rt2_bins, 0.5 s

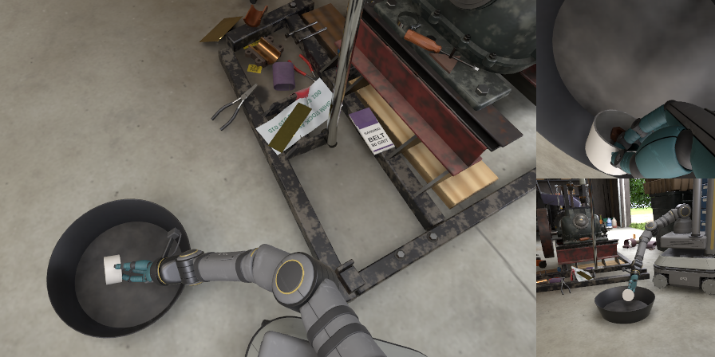R 248 571 141, -12 99 9, -17 7 -98, 0, tips 13 42 103, 18 49 106, 3 59 104. Camera 90 177 1084, 46 10 -88, 26 -97 2

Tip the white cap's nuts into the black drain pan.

0 143 120 124 148 192 101 255 128 128 128 128 128 128 128 128 128
